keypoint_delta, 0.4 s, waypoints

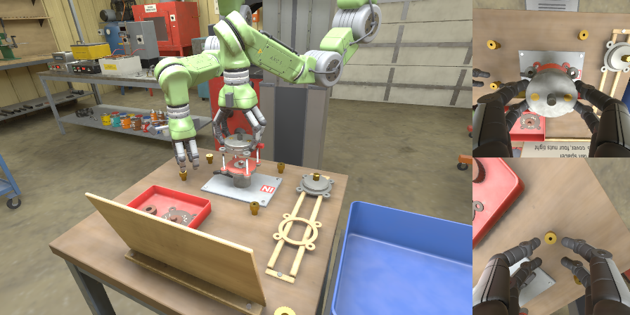R -168 376 687, 0 100 0, -38 0 93, 32, tips 19 -24 146, 18 24 147, -18 24 146, -18 -24 147. L -6 286 635, 0 100 0, 89 0 -45, 68, tips 19 42 146, 18 -42 146, -18 -42 147, -18 43 147. Base. Camera 1251, -3 47 88, 100 5 0

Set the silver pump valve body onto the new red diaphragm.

R500500500t500500500i500500500m500500500r500500500 L500508500486501507513500494t500479496i500531493m500531493r500468493
